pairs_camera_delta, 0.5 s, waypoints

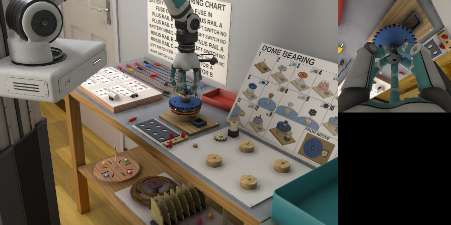R 62 -85 1529, -1 91 42, -89 18 -41, 30, tips 0 -22 146, 22 -7 147, 14 19 145, -14 19 146, -20 -7 146. Base. Camera 682, 0 -91 -42

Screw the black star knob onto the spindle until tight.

position x=+0 y=+0 z=+0 rotation rx=+0.1 ry=+25.3 rz=+11.5 grip=-14 thumb thumb_x=+0 thumb_y=+12 thumb_z=-6 index index_x=-22 index_y=+7 index_z=-13 middle middle_x=-11 middle_y=-15 middle_z=-9 ring ring_x=+13 ring_y=-18 ring_z=-12 little little_x=+18 little_y=+8 little_z=-11 | base forward=+0 left=+0 turn_left=+0.0
